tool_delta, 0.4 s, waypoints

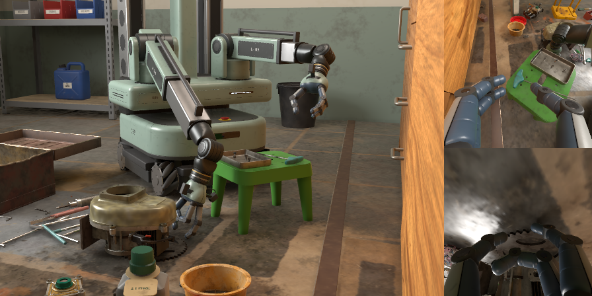R -121 559 1487, -36 92 -17, 58 8 -81, 12, tips 0 -25 140, 12 29 147, -12 -21 97. L 263 244 1697, -33 68 -65, -89 0 46, 40, tips 0 29 145, 12 -28 147, -12 -28 147. Camera 585, 0 21 98, 100 0 0

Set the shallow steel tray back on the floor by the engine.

R497500510500501500500t500500500i500501499m500499500 L500500500500500499499t500500500i500500500m500500500
